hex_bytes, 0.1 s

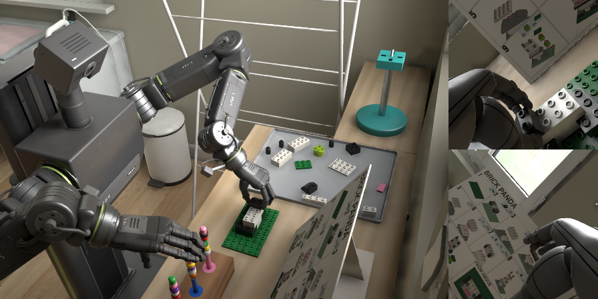R -128 569 460, 34 94 1, 94 -34 3, 81, tips 13 -10 103, 18 89 104, 3 90 105, -11 90 102, -24 88 86. L 21 794 796, 5 100 -4, -90 7 43, 29, tips 12 -17 105, 20 -59 105, 5 -59 106, -8 -36 47, -18 -35 43. Base. Camera 854, -5 61 79, 100 8 0

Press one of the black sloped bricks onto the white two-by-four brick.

8008008008008008000008008008008008008008008008008008008008008008008048017F580080080099D7FE81D8028017F38018007F2801800800800800800800800800800
